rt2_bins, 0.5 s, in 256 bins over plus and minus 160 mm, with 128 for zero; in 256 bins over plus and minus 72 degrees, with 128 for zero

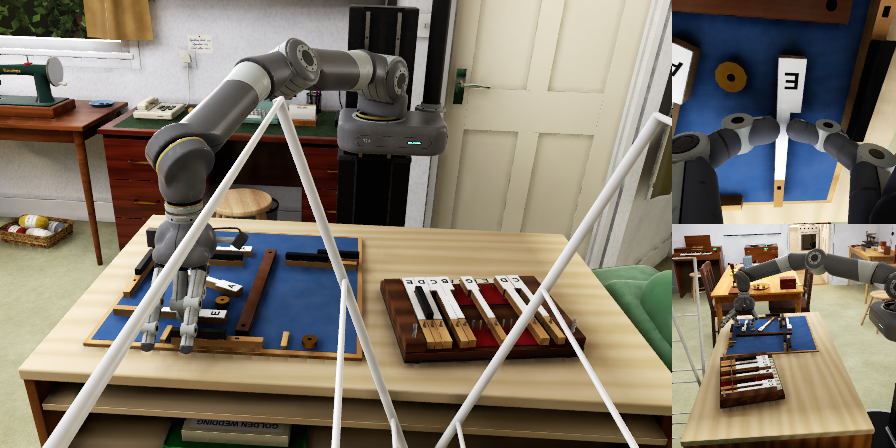R 761 -337 26, 5 0 -100, 100 -1 5, 5, tips 0 -16 159, 30 125 157, 0 12 161, -30 125 157. Base. Camera 1553 -67 570, -91 -3 -42, -4 100 3

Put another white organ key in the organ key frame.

0 128 128 139 128 128 128 255 128 131 127 128 118 136 128 124 126 128 118 136 128 128 128
